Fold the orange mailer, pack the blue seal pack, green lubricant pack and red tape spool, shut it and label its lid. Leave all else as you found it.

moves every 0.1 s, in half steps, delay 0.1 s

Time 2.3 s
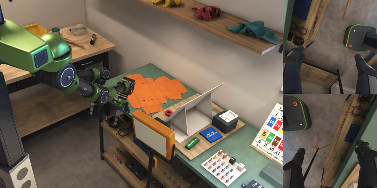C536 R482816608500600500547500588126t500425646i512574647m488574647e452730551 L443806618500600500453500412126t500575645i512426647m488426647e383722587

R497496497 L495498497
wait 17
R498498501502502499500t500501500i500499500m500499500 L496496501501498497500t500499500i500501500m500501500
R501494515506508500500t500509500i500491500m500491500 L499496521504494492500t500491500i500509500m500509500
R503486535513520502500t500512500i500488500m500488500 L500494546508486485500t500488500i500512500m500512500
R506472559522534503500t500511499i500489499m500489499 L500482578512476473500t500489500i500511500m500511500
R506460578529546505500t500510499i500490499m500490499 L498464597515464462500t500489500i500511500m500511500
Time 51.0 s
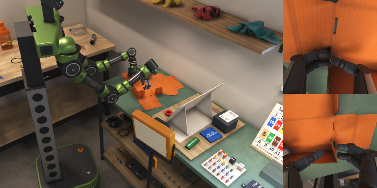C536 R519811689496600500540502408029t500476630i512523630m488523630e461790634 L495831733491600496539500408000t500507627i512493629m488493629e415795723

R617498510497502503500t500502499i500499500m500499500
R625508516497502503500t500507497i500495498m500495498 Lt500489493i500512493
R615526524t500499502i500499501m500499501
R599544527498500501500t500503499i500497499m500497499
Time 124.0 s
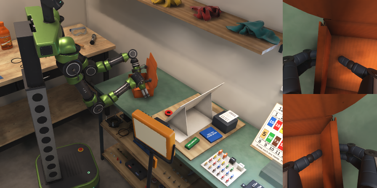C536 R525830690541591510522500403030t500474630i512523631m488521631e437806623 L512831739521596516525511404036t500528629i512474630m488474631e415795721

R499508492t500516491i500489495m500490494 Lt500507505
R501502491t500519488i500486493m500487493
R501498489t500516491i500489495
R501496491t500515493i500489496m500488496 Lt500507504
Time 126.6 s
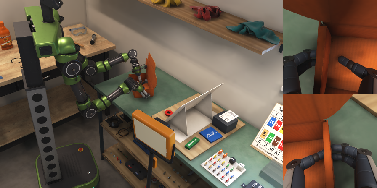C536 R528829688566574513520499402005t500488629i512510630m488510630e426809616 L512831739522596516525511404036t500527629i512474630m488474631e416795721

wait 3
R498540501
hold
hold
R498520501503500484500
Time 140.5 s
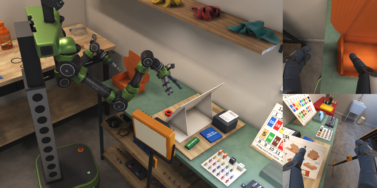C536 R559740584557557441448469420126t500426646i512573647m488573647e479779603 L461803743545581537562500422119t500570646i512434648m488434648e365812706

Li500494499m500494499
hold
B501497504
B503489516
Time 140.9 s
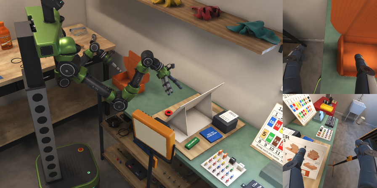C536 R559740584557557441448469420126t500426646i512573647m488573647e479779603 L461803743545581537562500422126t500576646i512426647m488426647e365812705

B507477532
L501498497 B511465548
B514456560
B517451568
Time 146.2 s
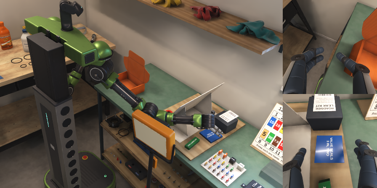C536 R624814583553577536562493422123t500430646i512571647m488570647e522778574 L447803747528581551587500452032t500525646i512476647m488476647e375812675

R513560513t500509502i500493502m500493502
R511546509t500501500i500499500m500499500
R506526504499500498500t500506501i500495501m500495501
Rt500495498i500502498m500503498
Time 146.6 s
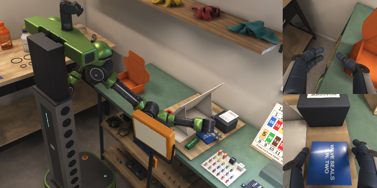C536 R626824585553577536562493422114t500435647i512566648m488566648e524776575 L448803747528581551587500452032t500525646i512476647m488476647e375812675

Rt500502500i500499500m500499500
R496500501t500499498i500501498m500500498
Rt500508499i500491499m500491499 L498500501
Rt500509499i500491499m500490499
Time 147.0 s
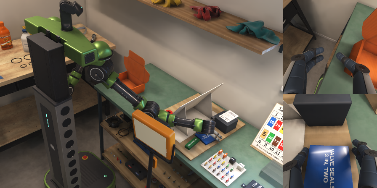C536 R627825585554576536562493422112t500435646i512565647m488564647e524776575 L447803747528581551587500452032t500525646i512476647m488476647e375812675

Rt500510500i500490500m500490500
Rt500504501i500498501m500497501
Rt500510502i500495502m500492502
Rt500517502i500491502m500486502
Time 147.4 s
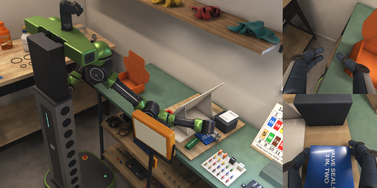C536 R626825586554576536562493422099t500440646i512556647m488559647e524776575 L448803747528581551587500452032t500525646i512476647m488476647e375812675

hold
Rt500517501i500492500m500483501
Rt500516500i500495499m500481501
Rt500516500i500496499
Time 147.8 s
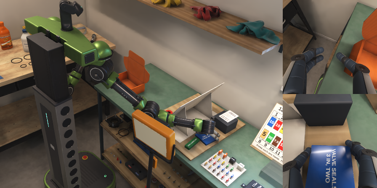C536 R626825586553576536562493422091t500444646i512546649m488559647e524776575 L447803747528581551587500452032t500525646i512476647m488476647e375812675

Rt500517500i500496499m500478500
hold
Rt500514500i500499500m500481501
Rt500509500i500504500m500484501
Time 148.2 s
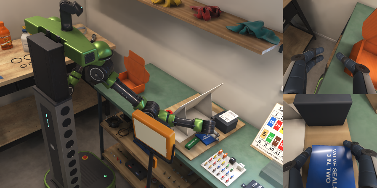C536 R626825586553576536562493422088t500446646i512542648m488560646e524776575 L448803747528581551587500452032t500525646i512476647m488476647e375812675

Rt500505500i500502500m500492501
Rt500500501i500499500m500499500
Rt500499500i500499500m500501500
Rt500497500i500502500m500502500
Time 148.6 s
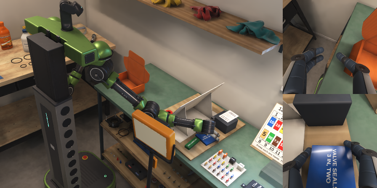C536 R627825585554576536562493422091t500444646i512543648m488563646e524776575 L448803747528581551587500452032t500525646i512476647m488476647e375812675

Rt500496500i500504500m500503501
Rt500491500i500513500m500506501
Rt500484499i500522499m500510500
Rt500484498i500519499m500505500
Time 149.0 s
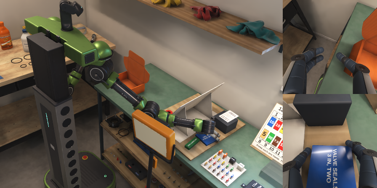C536 R627825585554576536562493422110t500436646i512556648m488570646e524776575 L448803747528581551587500452032t500525646i512476647m488476647e375812675

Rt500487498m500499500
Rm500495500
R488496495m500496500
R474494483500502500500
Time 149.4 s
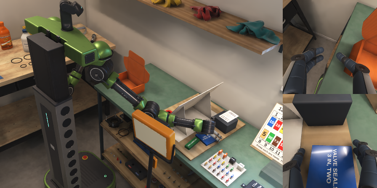C536 R626825585554576536562493422125t500424645i512567647m488568646e524776575 L448803747528581551587500452032t500525646i512476647m488476647e375812675

R458494474t500500499
R452496467500504500500t500501500
R455498471t500502500
Rt500502501
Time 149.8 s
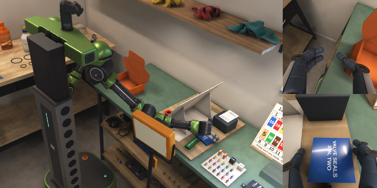C536 R620825581554577535561493421124t500426645i512567647m488567646e518783574 L447803747528581551587500452032t500525646i512476647m488476647e375812675

Rt500503501
R495498497
Rt500509500i500492499m500491500
Rt500512500i500489500m500487500
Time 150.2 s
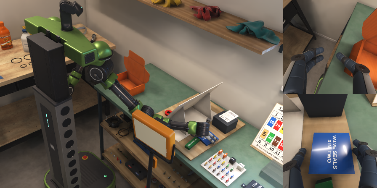C536 R618825580554577535561493421117t500430645i512565647m488565646e517784574 L448803747528581551587500452032t500525646i512476647m488476647e375812675

Rt500512500i500489500m500488500
Rt500512500i500495500m500494500
Rt500501500i500501500m500498500
Rt500506501i500497500m500492501
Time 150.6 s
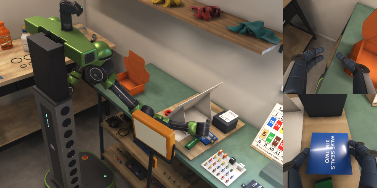C536 R618825580554577535561493421099t500440645i512555647m488558646e517784573 L448803747528581551587500452032t500525646i512476647m488476647e375812675

Rt500512502i500491501m500485502
Rt500518502i500487501m500482501
Rm500483501
Rt500518501i500492500m500479501
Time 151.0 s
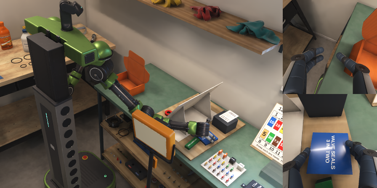C536 R618825580554577535561493421091t500442646i512545648m488557646e517784573 L447803747528581551587500452032t500525646i512476647m488476647e375812675

Rt500518500i500494499m500478500
Rm500477500
Rt500514501i500500499m500481501
Rt500509501i500504500m500484501
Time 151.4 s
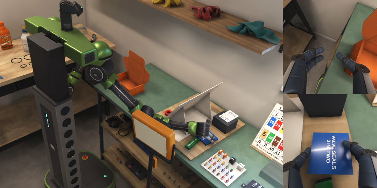C536 R618825580554577535561493421088t500444646i512540647m488558646e517784573 L448803747528581551587500452032t500525646i512476647m488476647e375812675

R498496501t500505501i500508501m500487501
R499486504t500503500i500508500m500488500
R503474510t500503500i500506500m500489501
R505454515t500507501i500501500m500485501
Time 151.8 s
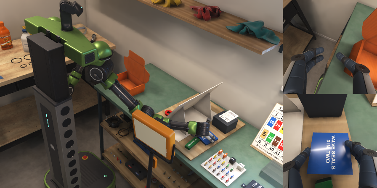C536 R619823580554577535561493421094t500441645i512548647m488557646e517784574 L448803747528581551587500452032t500525646i512476647m488476647e375812675

R509438520t500514501i500495500m500482501
R510426524t500520501i500490500m500479501
R513420521499502496500m500478501
R520406498491514484500t500515501i500497500m500481501
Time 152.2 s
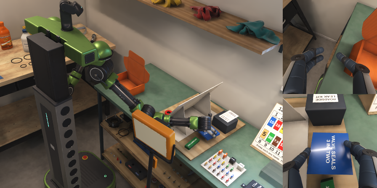C536 R621813584555576534560493421088t500444645i512540647m488558646e519782575 L448803747528581551587500452032t500525646i512476647m488476647e375812675

R528390470482528470500t500509501i500503500m500483501
R525370454476538459500t500506501i500506500m500485501
R514358453479542454500t500505501i500507500m500487501
R499348465485540452500t500504501i500506500m500488501
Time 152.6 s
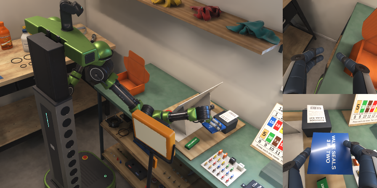C536 R626794578572567515543474413091t500443645i512545647m488558646e516785576 L448803747528581551587500452032t500525646i512476647m488476647e375812675

R482346476493536454500t500506501i500503500
R466346492500530454500t500510501i500498500m500483501
R452350507507524456500t500517501i500492500m500478501
R437358527512518458500t500520500i500491499m500476500
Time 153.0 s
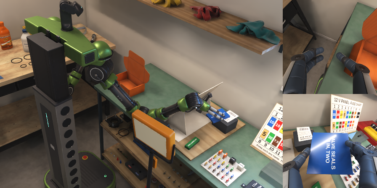C536 R622769575588547499518464408091t500443646i512545647m488558646e511790578 L448803747528581551588500452032t500525646i512476647m488476647e375812675

R425364541515510462500t500518500
R416378559521502468500t500513501i500499500m500481501
R410392571524494471500t500508501i500505501m500484501
R404408588527486479500t500505500i500507500m500485501
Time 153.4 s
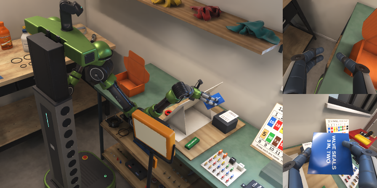C536 R610748583596529499508472404088t500444645i512541647m488559646e507794580 L448803747528581551588500452032t500525646i512476647m488476647e375812675

R401424597526480483500t500504500i500507500m500487501
R398440607526472489500t500504501i500506500m500488501
R397456611526466496500t500504501m500490501
R397470616523460501500t500505501m500489501
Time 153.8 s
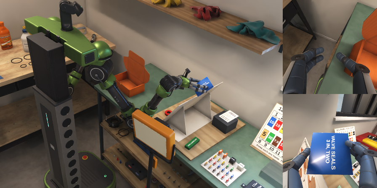C536 R594737600596521515519485403094t500441645i512548647m488558646e502797583 L448803747528581551588500452032t500525646i512476647m488476647e375812675

R397480617521456506500t500509501i500498500m500485501
R395490618518452511500t500516501i500493500m500481501
R393498617515450514500t500520501i500489500m500477501
R392508613514448518500i500492500
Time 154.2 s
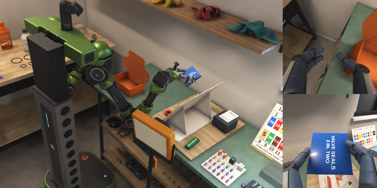C536 R577735619589522541542497409090t500443645i512543647m488558646e499799587 L448803747528581551587500452032t500525646i512476647m488476647e375812675

R389514612511446520500t500513501i500499500m500482501
R388520608509442522500t500508501i500505500m500484501
R385526605506440525500t500506501i500507500m500486501
R385530598503440528500t500504501i500507500m500487501
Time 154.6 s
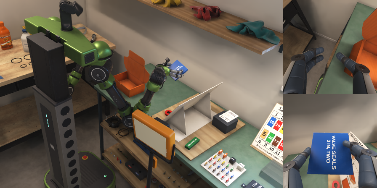C536 R559738638569529566567508426090t500443645i512544647m488558646e497801591 L447803747528581551587500452032t500525646i512476647m488476647e375812675

R384534595501440529500t500504501i500505500m500488501
R380538591498438532500t500506501i500502500m500485501
R380542589496438533500t500511501i500497500m500482501
R380548589493438536500t500518500i500492499m500478500
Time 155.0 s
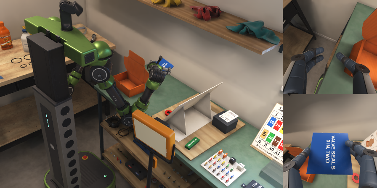C536 R539744653538538584585521452093t500442645i512547647m488557646e494803596 L447803747528581551588500452032t500525646i512476647m488476647e375812675

R384552588491440537500t500520500i500491499m500477500
R387558591487444538500t500518501i500494500m500479501
R392562594483450537500t500511501i500501501m500481501
R399570598478460537500t500507501i500505501m500484502
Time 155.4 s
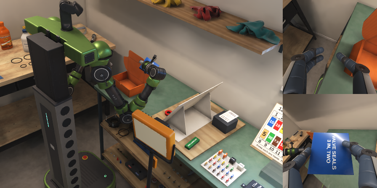C536 R520753668502548588590537478087t500445645i512540647m488559646e489805604 L447803747528581551588500452032t500525646i512476647m488476647e375812675

R405576602473468534500t500505500i500507500m500485501
R412580604469480529500t500504500i500507499m500487501
R416584605466488524500t500503500m500488501
R422592603464500518500i500504500m500489501
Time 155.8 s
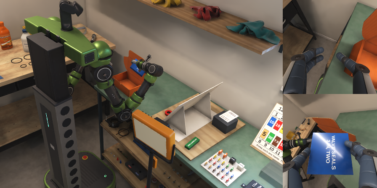C536 R505766685481560578585550483093t500442645i512547647m488558646e481806611 L447803747528581551588500452032t500525646i512476647m488476647e375812675

R425598600462508512500i500502500
R429604599461516502500t500506501i500499500m500487501
R433610593462522493500t500510501i500497500m500484501
R442616588462530481500t500511501i500496500m500483501
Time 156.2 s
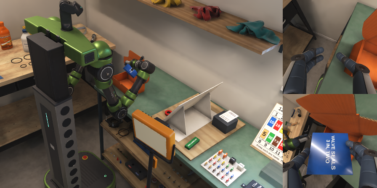C536 R493783701482575564582548467094t500441645i512548647m488557646e472808615 L447803747528581551588500452032t500525646i512476647m488476647e375812675

R450618579463538470500m500485501
R465608566467542458500t500508501i500499500m500487501
R479590551475544449500t500506501i500502500m500488501
R494566533483542442500t500505501i500503500m500489501
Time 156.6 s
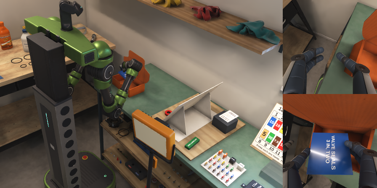C536 R487802713510587549579523443092t500442645i512546647m488557646e463810615 L447803748528581551588500452032t500525646i512476647m488476647e375812675

R505542522490538438500t500504501i500504500m500490501
R510518511496530442500
R510504505501522451500t500507501i500499500m500487501
R509496501503514470500t500512501i500496500m500484501
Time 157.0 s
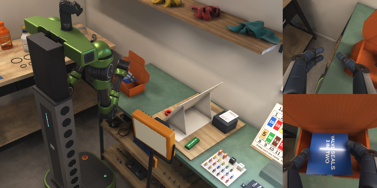C536 R489807716544580540570497429095t500441645i512549647m488557646e457811612 L447803748528581551587500452032t500525646i512476647m488476647e375812675

Rt500517501i500492500m500481500
hold
Rt500512501i500498500m500484501
Rt500508501i500503500m500486501
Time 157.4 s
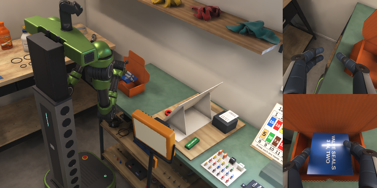C536 R489807716551577539567493426089t500443645i512542647m488558646e456811611 L447803748528581551587500452032t500525646i512476647m488476647e375812675

Rt500506501i500505500m500487501
Rt500504501i500505500m500488501
Rt500504501i500505500m500489501
R501500497t500504501m500490501
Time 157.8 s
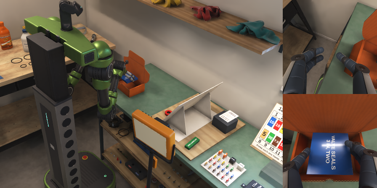C536 R489807716551576540567493426094t500441645i512547647m488558646e456811611 L447803748528581551587500452032t500525646i512476647m488476647e375812675

Rt500507501i500500501m500486501
Rt500512501i500496500m500483501
R501500497t500518501i500491500m500479501
Rt500520501i500490500m500478501
Rt500516501i500495500m500481501
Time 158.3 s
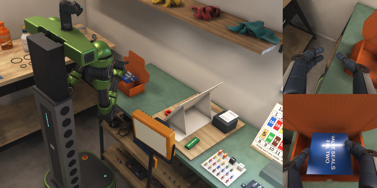C536 R490807716551577540567493426090t500443645i512543647m488558646e456811611 L447803748528581551587500452032t500525646i512476647m488476647e375812675

Rt500510501i500502500m500483501
R499514498t500506501i500507500m500486501
R498544501t500504501i500507500m500487501
R498574501t500504501i500506500m500489501
